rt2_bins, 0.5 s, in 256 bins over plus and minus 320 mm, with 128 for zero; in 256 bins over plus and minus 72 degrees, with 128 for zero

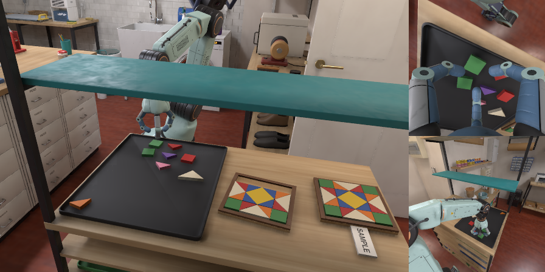R -35 -341 53, 1 0 -100, 99 -10 1, 48, tips 0 -32 132, 28 16 133, -28 16 132. Base. Camera 304 -1233 547, -16 87 -47, 98 21 4

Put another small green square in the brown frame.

0 127 128 122 128 128 128 164 128 127 129 128 129 129 128 128 129 128 128 128
